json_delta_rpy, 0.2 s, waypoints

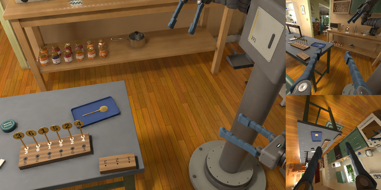R 423 -95 1195, 48 45 -75, -60 79 9, 85. L 375 346 1077, 47 -88 -13, -88 -46 -8, 85. Camera 740 779 1693, -12 -71 -69, -98 18 -2

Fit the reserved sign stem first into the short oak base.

{"right": {"position": {"x": 30.1, "y": 2.2, "z": -19.7}, "rotation": {"roll": -5.0, "pitch": -1.4, "yaw": 5.1}, "grip": 0.36}, "left": {"position": {"x": 34.2, "y": -16.0, "z": 11.7}, "rotation": {"roll": -5.5, "pitch": -3.1, "yaw": 2.1}, "grip": 0.65}}
